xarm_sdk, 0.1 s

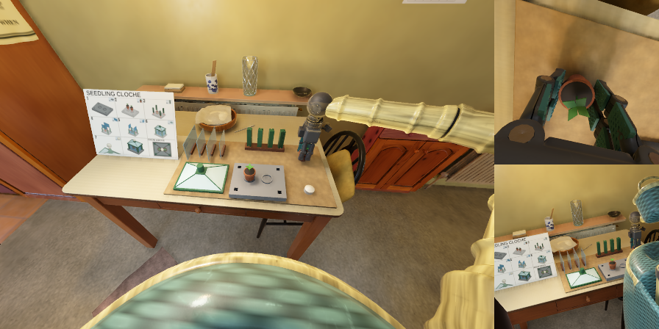R 722 -202 811, 0 0 -100, -100 4 0, 45. Camera 131 7 1320, 69 7 -72, 9 -100 0
arm.set_servo_cartesian([721.7, -201.7, 810.8, 179.8, -0.1, -92.5])
arm.set_gripper_position(340)

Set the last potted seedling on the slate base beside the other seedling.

arm.set_servo_cartesian([720.4, -199.4, 827.3, 179.9, 0.0, -92.3])
arm.set_gripper_position(311)
